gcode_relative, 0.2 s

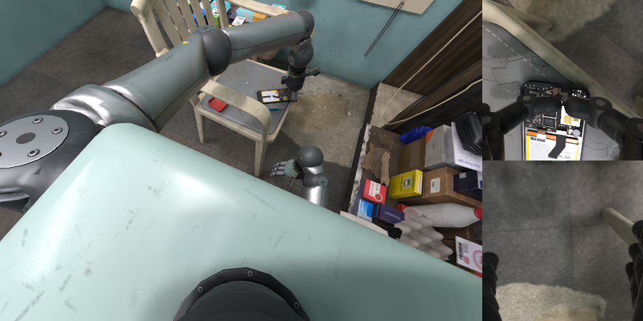R 369 -91 331, 0 0 -100, 0 100 0, 126, tips 0 -75 145, 23 74 147, 0 74 147, -23 74 147. L 708 50 445, 26 -6 -96, -84 -51 -19, 2, tips 0 11 129, 23 -82 143, 0 -9 131, -23 -82 143. Camera 104 24 1033, 33 15 -93, 42 -91 0

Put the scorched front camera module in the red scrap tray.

T2 G91 G1 X0.5 Y0.0 Z0.1 A0.0 B0.0 C0.0 S0.0
